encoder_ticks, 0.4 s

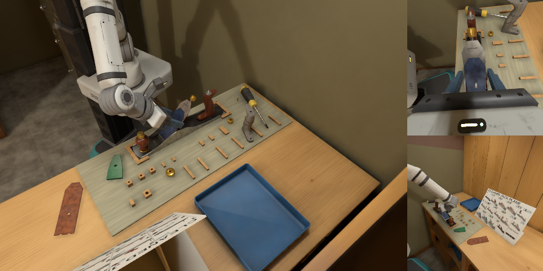R joints 40 22 114 43 71 43, 468 -151 898, 21 66 -72, 95 -30 0, 57. Torso joints 367. Camera 893 -594 1510, -38 54 -75, 81 58 1
2500,2294,3343,2539,2855,2540,57,367

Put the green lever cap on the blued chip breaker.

2513,2282,3325,2515,2872,2534,63,367
